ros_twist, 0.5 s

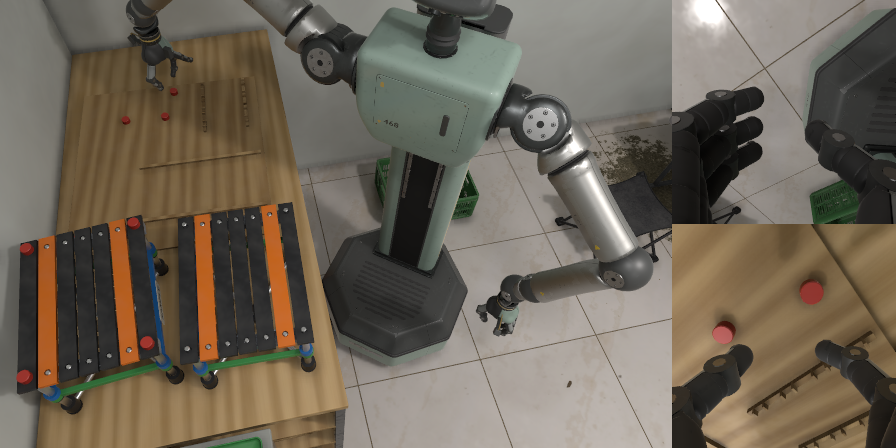R 41 -816 942, -1 1 -100, -100 0 1, 45, tips 0 -32 145, 23 101 131, 0 31 146, -23 99 133. L 154 356 533, 0 0 -100, 0 -100 0, 30, tips 0 25 145, 23 -23 146, 0 -23 146, -23 -23 146. Base. Camera 919 194 2050, -48 -24 -84, -44 90 0

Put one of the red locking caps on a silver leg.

right_twist: {linear: {x: -0.001, y: -0.004, z: -0.003}, angular: {x: 0.01, y: 0.00, z: 0.00}}
right_gripper: {position: 0.046}
right_thumb: {thumb_x: 0.000, thumb_y: 0.000, thumb_z: 0.000}
right_index: {index_x: 0.000, index_y: 0.000, index_z: 0.000}
right_middle: {middle_x: 0.000, middle_y: 0.000, middle_z: 0.000}
right_ring: {ring_x: 0.000, ring_y: 0.000, ring_z: 0.000}
left_twist: {linear: {x: 0.000, y: -0.003, z: 0.002}, angular: {x: 0.00, y: 0.00, z: 0.00}}
left_gripper: {position: 0.030}
left_thumb: {thumb_x: 0.000, thumb_y: 0.000, thumb_z: 0.000}
left_index: {index_x: 0.000, index_y: 0.000, index_z: 0.000}
left_middle: {middle_x: 0.000, middle_y: 0.000, middle_z: 0.000}
left_ring: {ring_x: 0.000, ring_y: 0.000, ring_z: 0.000}
cmd_vel: {linear: {x: 0.000, y: 0.000}, angular: {z: 0.000}}
